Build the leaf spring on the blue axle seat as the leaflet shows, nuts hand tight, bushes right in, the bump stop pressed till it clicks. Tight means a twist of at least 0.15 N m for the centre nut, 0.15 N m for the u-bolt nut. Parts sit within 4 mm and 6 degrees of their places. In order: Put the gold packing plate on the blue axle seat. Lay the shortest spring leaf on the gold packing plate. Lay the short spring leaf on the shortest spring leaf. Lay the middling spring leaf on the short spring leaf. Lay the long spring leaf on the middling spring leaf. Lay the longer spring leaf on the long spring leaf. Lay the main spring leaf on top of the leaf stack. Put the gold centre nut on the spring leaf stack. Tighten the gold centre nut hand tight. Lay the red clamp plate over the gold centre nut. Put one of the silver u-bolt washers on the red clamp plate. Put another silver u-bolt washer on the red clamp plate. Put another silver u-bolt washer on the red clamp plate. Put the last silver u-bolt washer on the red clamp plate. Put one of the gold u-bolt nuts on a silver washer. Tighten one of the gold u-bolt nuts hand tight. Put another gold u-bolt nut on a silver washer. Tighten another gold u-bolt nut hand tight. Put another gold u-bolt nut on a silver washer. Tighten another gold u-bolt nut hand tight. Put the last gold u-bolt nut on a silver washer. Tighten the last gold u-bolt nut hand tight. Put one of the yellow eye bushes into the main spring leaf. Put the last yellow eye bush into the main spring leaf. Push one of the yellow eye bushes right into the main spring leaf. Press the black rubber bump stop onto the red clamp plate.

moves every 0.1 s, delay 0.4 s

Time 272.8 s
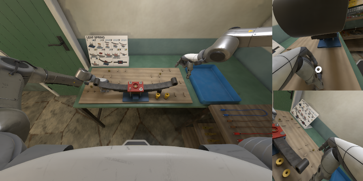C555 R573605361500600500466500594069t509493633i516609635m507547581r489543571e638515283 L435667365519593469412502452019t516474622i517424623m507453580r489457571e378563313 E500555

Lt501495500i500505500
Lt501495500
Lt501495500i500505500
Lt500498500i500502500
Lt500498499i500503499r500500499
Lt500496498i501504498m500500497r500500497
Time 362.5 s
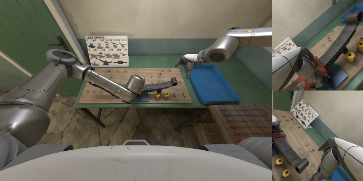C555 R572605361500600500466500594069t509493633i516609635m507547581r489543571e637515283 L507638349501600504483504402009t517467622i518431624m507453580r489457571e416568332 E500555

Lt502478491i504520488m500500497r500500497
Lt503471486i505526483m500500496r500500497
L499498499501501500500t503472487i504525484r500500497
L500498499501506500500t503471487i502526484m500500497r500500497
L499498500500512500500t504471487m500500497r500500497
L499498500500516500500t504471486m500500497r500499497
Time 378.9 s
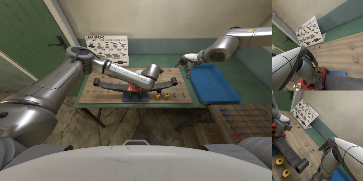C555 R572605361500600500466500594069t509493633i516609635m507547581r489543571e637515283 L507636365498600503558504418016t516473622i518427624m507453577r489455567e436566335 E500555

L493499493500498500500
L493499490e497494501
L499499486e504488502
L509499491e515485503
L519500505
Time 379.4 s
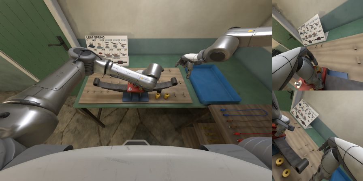C555 R572605361500600500466500594069t509493633i516609635m507547581r489543571e637515283 L506636364497600503564504423016t516472622i518427624m506453580r489457571e437567335 E500555

L515499519
L500499525
L482499516i500504499
L472499496i500501500
L480499480e484499500
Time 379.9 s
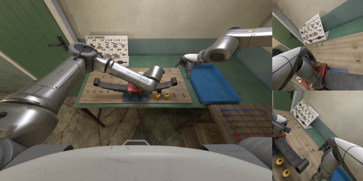C555 R573605361500600500466500594069t509493633i516609635m507547581r489543571e638515283 L510636363497600503564504424018t516472622i517422625m506453580r489457571e444563336 E500555

L497499474t501494500
L516499483
L526500502t500499500
L518500517
L500499524
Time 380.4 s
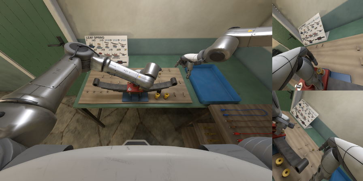C555 R572605361500600500466500594069t509493633i516609635m507547581r489543571e637515283 L503636363498600503564504424017t516473622i518427624m506453580r489457571e437562336 E500555

L481499515
L471498496e475497500
L479499480e484498500
L497499474
L516500483
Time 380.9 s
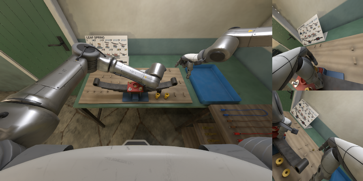C555 R572605361500600500466500594069t509493633i516609635m507547581r489543571e637515283 L508636368497600503564504424015t516471622i518426624m506453580r489457571e440562336 E500555

L527499502
L519500518
L499499524
L480499514i500504499e485495501
L471499496i500501500e477494501
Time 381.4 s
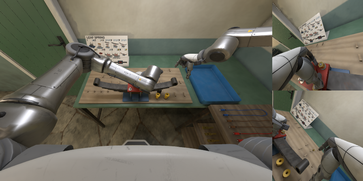C555 R573605361500600500466500594069t509493633i516609635m507547581r489543571e638515283 L508636361498600503564504423016t516472622i517426624m506453580r489457571e442563336 E500555

L480499480e484499500
L497499474
L516499483t501497500
L526500502t500499500
L518500518
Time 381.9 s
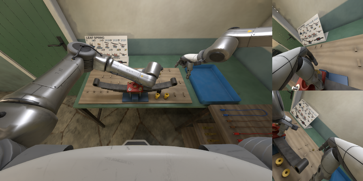C555 R572605361500600500466500594069t509493633i516609635m507547581r489543571e637515283 L504637365498600503564504423020t515476623i517427624m506453580r489457571e436562336 E500555

L500499524
L481499514i501504499
L471499496i500501499e477495501
L480499480e484498500
L497499475
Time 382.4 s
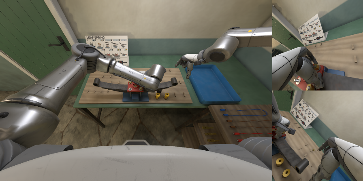C555 R572605361500600500466500594069t509493633i516609635m507547581r489543571e637515283 L510637365497600503564504424016t516472622i517426624m506453580r489457571e442563336 E500555

L516500483
L526500502
L518499517
L500499524
L481499515e485496501
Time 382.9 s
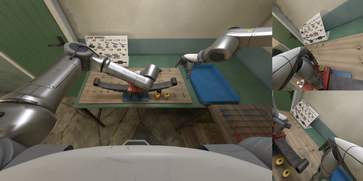C555 R572605361500600500466500594069t509493633i516609635m507547581r489543571e638515283 L505637361498600503564504423015t516472622i518427623m506453580r489457571e439563336 E500555

L471499496i500501500e476495501
L480498480
L497499474
L516500483
L526500502
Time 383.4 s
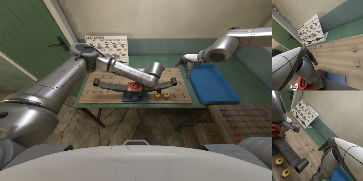C555 R572605361500600500466500594069t509493633i516609635m507547581r489543571e637515283 L506637367498600503564504423019t515475623i517426623m506453580r489457571e437562336 E500555

L518499518
L500499524
L481499515e485494501
L471499496e477494501
L480499480
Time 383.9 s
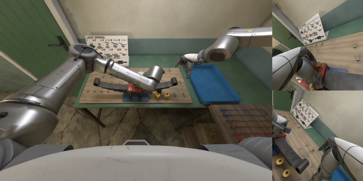C555 R573605361500600500466500594069t509493633i516609635m507547581r489543571e637515283 L510637363497600503564504424018t516472622i517422625m506453580r489457571e443564336 E500555

L497499474
L516499483
L526500502
L518500517
L500499524
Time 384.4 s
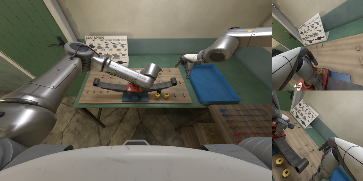C555 R572605361500600500466500594069t509493633i516609635m507547581r489543571e637515283 L503637363498600503564504424017t516473622i517426624m506453580r489457571e437563336 E500555

L481499515e485495501
L471499496e476494501
L480499480e484499500
L497499474
L509499482
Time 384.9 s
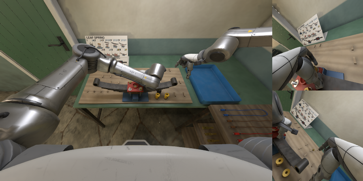C555 R572605361500600500466500594069t509493633i516609635m507547581r489543571e637515283 L508637368497600503564504424016t516472622i517426624m506453580r489457571e440563336 E500555

L507500500
L502500511
L502499510
L502499504
hold
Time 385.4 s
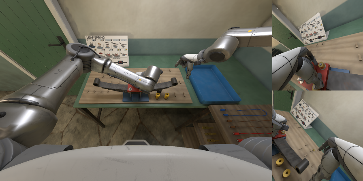C555 R573605361500600500466500594069t509493633i516609635m507547581r489543571e638515283 L506637360498600503564504423016t516472622i517427624m506453580r489457571e439563336 E500555

hold
hold
hold
hold
L496499496
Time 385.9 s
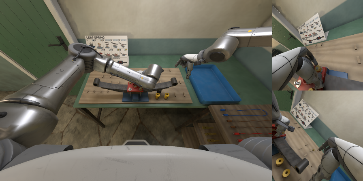C555 R572605361500600500466500594069t509493633i516609635m507547581r489543571e637515283 L507637364497600503564504423015t516472622i517427624m506453580r489457571e440563336 E500555

L493498492
L496498488
L504499487
L515500498
L520500513
L509499522e513494501
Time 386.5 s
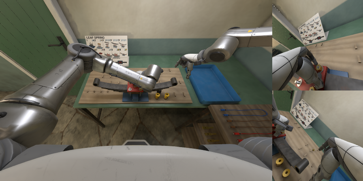C555 R572605361500600500466500594069t509493633i516609635m507547581r489543571e637515283 L505637362498600503564504423015t516472622i517427624m506453580r489457571e438563336 E500555

L491499522i501506499e494494501
L476498506i500502500e479496501
L473499487
L487500476
L507499477
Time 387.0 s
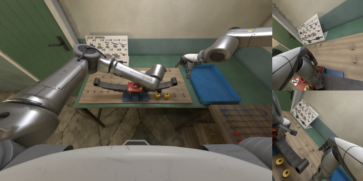C555 R572605361500600500466500594069t509493633i516609635m507547581r489543571e637515283 L510637366497600503564504424016t516472622i517426624m506453580r489457571e442563336 E500555

L523500492
L525500510
L509499522i500502499
L490499522e493495501
L475498506e479495501
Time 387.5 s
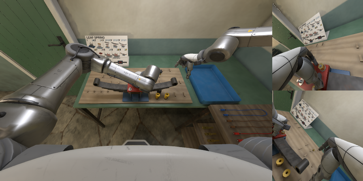C555 R573605361500600500466500594069t509493633i516609635m507547581r489543571e638515283 L507637360498600503564504423015t516472622i517427624m506453580r489457571e441564336 E500555

L473498487e477498500
L487500476e492501500
L507500476t501495499e512503500
L523500492e524506499
L525499511t500500499e525503499
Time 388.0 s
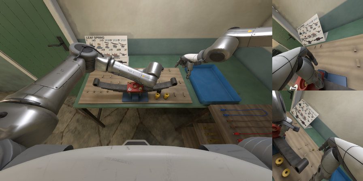C555 R572605361500600500466500594069t509493633i516609635m507547581r489543571e637515283 L505637367498600503564504423020t515476623i517427624m506453580r489457571e436563335 E500555

L509499522t500501500e510499500
L490499521e494496501
L475499505e479497501
L473499487e477499500
L488499476t501497500
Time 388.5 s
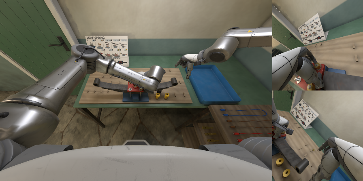C555 R573605361500600500466500594069t509493633i516609635m507547581r489543571e637515283 L511638364497600503564504424017t516471622i517424624m506453580r489457571e444564336 E500555

L508499477t501495499
L523500492t500498500
L524500510
L509499522
L490499522
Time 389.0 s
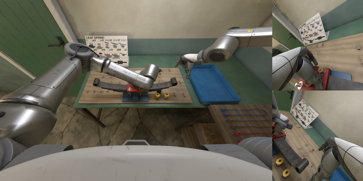C555 R572605361500600501466500594069t509493633i516609635m507547581r489543571e638515283 L505637362498600503564504423017t516473622i517426624m506453580r489457571e438564336 E500555

L475498506e479496501
L473498487e478495501
L488499476e492501500
L507499476t501495499e509506499
L523500491e524506499
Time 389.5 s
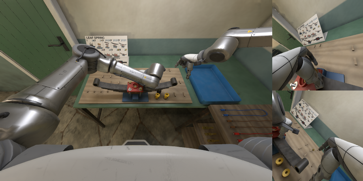C555 R572605361500600500466500594069t509493633i516609635m507547581r489543571e637515283 L507638368497600503564504424016t516472622i517426624m506453580r489457571e439563335 E500555

L525500511t500500499e526502499
L509499522t500501500e510498500
L490499522e492495501
L475499506e478497501
L473498487e476500500
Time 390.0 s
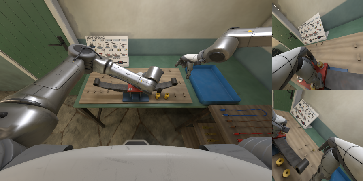C555 R573605361500600500466500594069t509493633i516609635m507547581r489543571e638515283 L509638362497600503565504424017t516471622i517422625m506453580r489457571e444564336 E500555

L488499475t501497500e490503499
L507499476t501495499e509505499
L523500492e525502500
L525500511e527501500
L509499522e510499500
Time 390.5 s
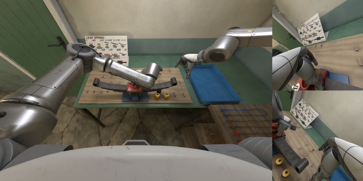C555 R572605361500600500466500594069t509493633i516609635m507547581r489543571e637515283 L503637364498600503564504424019t515475623i517426624m506453580r489457571e436563336 E500555

L490499521e494496501
L475498506
L473498487
L488499476
L505499476
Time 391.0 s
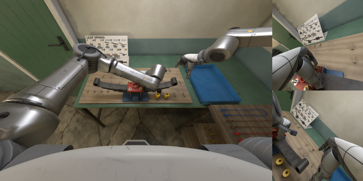C555 R572605361500600500466500594069t509493633i516609635m507547581r489543571e637515283 L510638366497600503564504424015t516472622i517426624m506453580r489457571e442563336 E500555

L510499491t500499500
L504500507
L501500512
L502499507
L502498502
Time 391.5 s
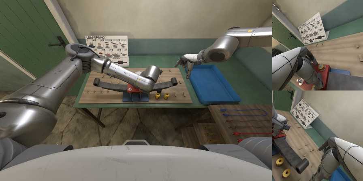C555 R573605361500600500466500594069t509493633i516609635m507547581r489543571e638515283 L506637360498600503564504423015t516472622i517427624m506453580r489457571e439564336 E500555

hold
hold
hold
hold
hold
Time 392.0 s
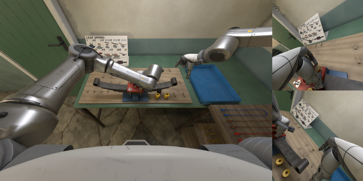C555 R572605361500600500466500594069t509493633i516609635m507547581r489543571e637515283 L507638364497600503564504423015t516472622i517427624m506453580r489457571e440564335 E500555

L498499499500497500500
L499499499500494500500
L499499499500491500500
L499500499500489500500e510503499
L499500498501488500500e514494501
L499499498501487500500e515490501
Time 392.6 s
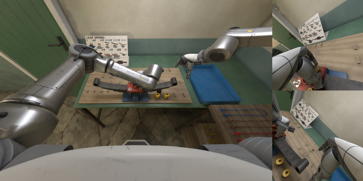C555 R572605361500600500466500594069t509493633i516609635m507547581r489543571e637515283 L507637364497600503566504425015t516472622i517427624m506453580r489457571e441565335 E500555

L499499498500489501500e515489501
L499499499500493501500
L499499499500497500500
hold
hold
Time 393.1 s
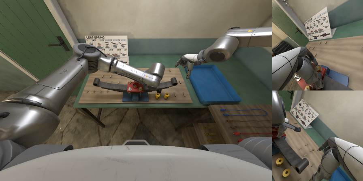C555 R572605361500600500466500594069t509493633i516609635m507547581r489543571e637515283 L507638364497600503580504441015t516472622i517427624m506453580r489457571e446562336 E500555

Lt500499500i500502500
Lt501496500i501505500
hold
Lt501496500i501505500
Lt500496500i500505500
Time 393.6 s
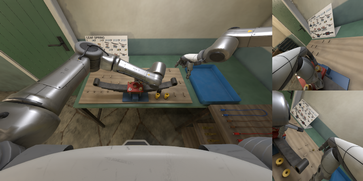C555 R572605361500600500466500594069t509493633i516609635m507547581r489543571e637515283 L507638364496600503583505444015t516472622i517427624m506453580r489457571e447562336 E500555

Lt501496500i500505500
Lt501496501i500501500
Lt500496499i501505498
L499499499t501485495i503516492m500500497r500500498
Lt503476489i505525485r500500497
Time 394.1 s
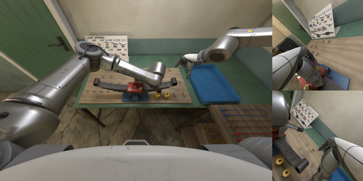C555 R572605361500600500466500594069t509493633i516609635m507547581r489543571e637515283 L507638364496600503583505444006t517466622i518433624m506453580r489457571e447562336 E500555

Lt503473487i506526483m500500496r500500497
L499499499500506500500t503472487i505527484m500500497r500500497e499494501
L499498499500512500500t503472487m500500497r500500497
L499498499500516500500t503472487m500500497r500500497
L499499500500517500500t503472487m500500497r500499497
L499499499500516500500t503472487m500500497r500499497
L499499499501516500500t503472487m500500497r500499497
L499499499501516500500t503472487m500500497
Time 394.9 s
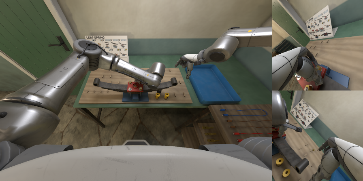C555 R572605361500600500466500594069t509493633i516609635m507547581r489543571e637515283 L507638364497600503576504435004t517464622i519435624m507453574r489457566e444559336 E500555

L499499499500516500500t503472487m500499498r500499498e491490501
L499499499500516500500t503472487m500499498
L499499499500516500500t503472487m500498499r500498499
L499498499500517500500t503472487
L499498499500517500500t503472487
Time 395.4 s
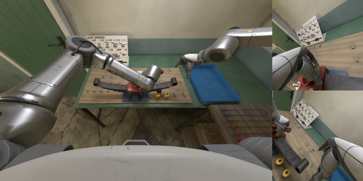C555 R572605361500600500466500594069t509493633i516609635m507547581r489543571e637515283 L507638364498600504554505416004t517464622i519435624m507453569r489455562e439555337 E500555

L499499499500516500500t503472486
L499499499500516500500t503472486
L499499499501517499500t503472486e486493499
L499499499501517499500t503472486
L499499499500516500500t503472486
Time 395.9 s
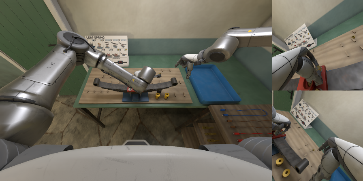C555 R572605361500600500466500594069t509493633i516609635m507547581r489543571e637515283 L507638364498600504528504404005t517464622i519435624m507451568r489453560e432552337 E500555

L499498500500515500500t503472487
L499498499500510500500t503472487
L499499499t503472486
Lt503472486
Lt503472486
